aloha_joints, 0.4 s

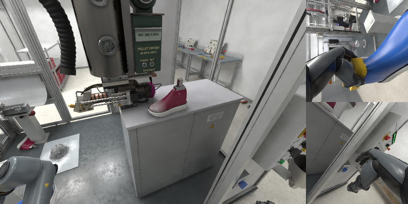R joints -29 65 -30 126 -44 -46 102, 417 -294 136, 42 -7 -91, 89 -15 42, 76, tips 17 0 123, 28 93 125, 6 93 125, -17 93 121. L joints -21 3 37 126 -42 -106 16, 98 573 231, -70 3 -71, -6 -100 1, 52, tips 17 -11 124, 26 -78 125, 6 -79 125, -15 -79 121. Torso joints 850. Base. Head 18 32. Camera 136 30 747, 81 26 -53, 31 -95 0
[-0.365, 0.058, 0.638, 2.199, -0.735, -1.858, 0.279, 0.54, 0.017, -0.011, 0.124, 0.026, -0.078, 0.125, 0.006, -0.079, 0.125, -0.015, -0.079, 0.121, -0.505, 1.140, -0.527, 2.195, -0.770, -0.797, 1.783, 0.80, 0.017, 0.000, 0.123, 0.028, 0.093, 0.125, 0.006, 0.093, 0.125, -0.017, 0.093, 0.121, 0.850, 0.000, 0.000, 0.000, 0.315, 0.558]

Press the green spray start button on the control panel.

[-0.365, 0.058, 0.640, 2.209, -0.736, -1.863, 0.272, 0.38, 0.018, -0.053, 0.113, 0.026, -0.055, 0.120, 0.006, -0.065, 0.122, -0.017, -0.073, 0.120, -0.504, 1.138, -0.528, 2.193, -0.771, -0.796, 1.784, 0.79, 0.017, -0.001, 0.123, 0.028, 0.093, 0.125, 0.006, 0.093, 0.125, -0.016, 0.093, 0.121, 0.851, 0.000, 0.000, -0.125, 0.313, 0.558]
